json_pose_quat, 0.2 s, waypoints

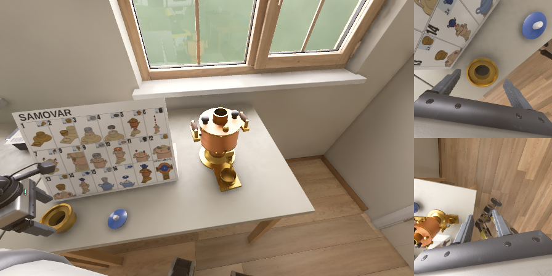R 319 -320 364, 0 0 -100, -73 -68 0, 42. L 174 474 76, 0 0 -100, -66 -75 0, 96. Base. Head 11 46. Camera 119 15 525, 68 13 -72, 19 -98 0
{"right": {"position": [0.319, -0.320, 0.364], "rotation": [0.001, -0.916, 0.401, 0.002], "gripper": 0.042}, "left": {"position": [0.174, 0.474, 0.076], "rotation": [0.000, 0.937, -0.350, 0.002], "gripper": 0.096}, "base": [0.000, 0.000, 0.000], "head": [0.190, 0.806]}

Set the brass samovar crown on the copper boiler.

{"left": {"position": [0.174, 0.474, 0.072]}}
